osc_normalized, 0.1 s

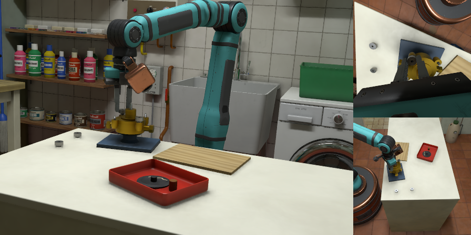R 509 -58 104, 0 0 -100, -74 67 0, 22. Camera 1495 763 351, -83 -52 -21, -54 84 6

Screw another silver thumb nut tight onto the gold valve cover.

[0.000, 0.000, 0.000, -0.001, 0.000, -0.330, 1.00]
